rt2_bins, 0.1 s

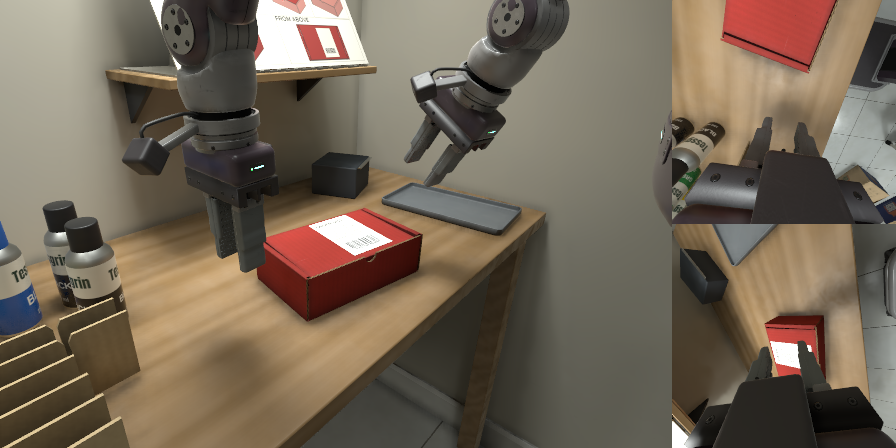R 422 -80 175, 51 -9 -85, -84 14 -52, 38. L 478 212 127, 0 -4 -100, -100 2 0, 34. Base. Camera 130 446 347, 60 -68 -41, -75 -67 2

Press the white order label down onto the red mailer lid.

0 128 128 128 128 128 128 151 128 128 128 128 128 128 164 128 128 128
